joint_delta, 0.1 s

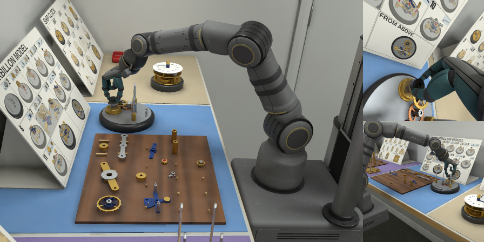R joints -12 25 -46 92 25 34 -9, 538 -220 925, 0 0 -100, 85 -53 0, 11, tips 13 22 104, 13 53 105, 6 38 53. Torso joints 435. Base. Camera 426 936 1477, -8 -88 -47, -100 6 6

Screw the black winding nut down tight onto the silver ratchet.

R383571371480431537762489t501514496i502486495m500500500 B500500500
